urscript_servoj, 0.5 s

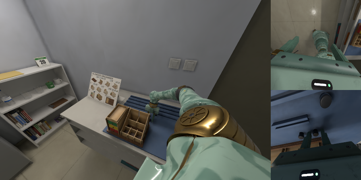R joints 43 71 -77 55 142 -81 -112, 316 -551 27, -11 39 -91, -97 -26 0, 32. L joints 139 45 -114 107 159 -111 91, 402 219 461, 0 0 -100, 0 -100 0, 110. Torso joints 425. Base. Head -51 33. Camera 95 -70 663, 52 -66 -54, -78 -62 0
servoj([0.7519, 1.2333, -1.3368, 0.9671, 2.4742, -1.4126, -1.9593]) # right
rq_move(181) # right
servoj([2.4303, 0.7789, -1.9967, 1.8644, 2.7664, -1.9338, 1.5955]) # left
rq_move(0) # left
set_torso([0.425])
set_base([0.000, 0.000, 0.0000])
set_head([-0.8975, 0.5735])

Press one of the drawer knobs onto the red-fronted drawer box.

servoj([0.7618, 1.2614, -1.3338, 1.0102, 2.4702, -1.4209, -1.9329]) # right
rq_move(255) # right
servoj([2.4308, 0.7798, -1.9968, 1.8654, 2.7664, -1.9338, 1.5958]) # left
